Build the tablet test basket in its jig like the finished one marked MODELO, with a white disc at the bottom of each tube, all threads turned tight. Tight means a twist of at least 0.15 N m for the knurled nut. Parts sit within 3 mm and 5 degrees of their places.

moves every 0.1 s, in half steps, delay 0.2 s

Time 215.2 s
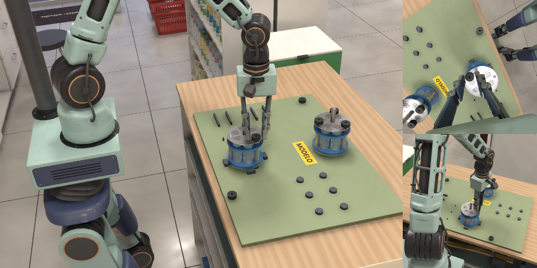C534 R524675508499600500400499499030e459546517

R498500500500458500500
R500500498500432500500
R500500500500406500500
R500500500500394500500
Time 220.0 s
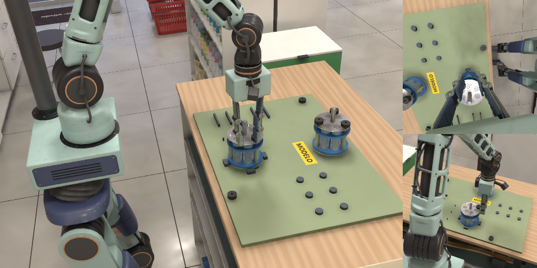C534 R517672497499600500406499466034e454542509

R476530461500462500500
R479530463500462500500
R477532465498464500500
R479534465498464500500
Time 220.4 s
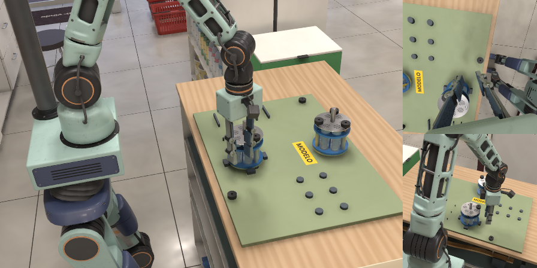C534 R512678488500600501419500442037e455542504

R479538467500464500503
R484540472500466500500
R487538480500470500500
R492532487500478500500
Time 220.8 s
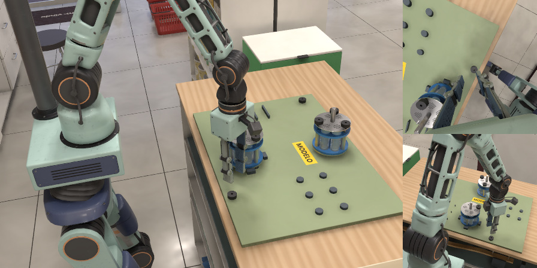C534 R508685481499600500435500424037e459544499

R497524492500488500500
R497514496
hold
hold
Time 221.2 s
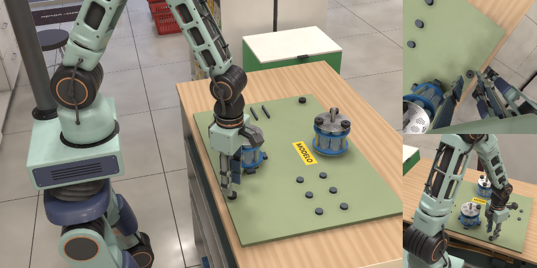C534 R506692478499600500449500414040e464547496

R500500500
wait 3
R500514500
R500528500
R500530500
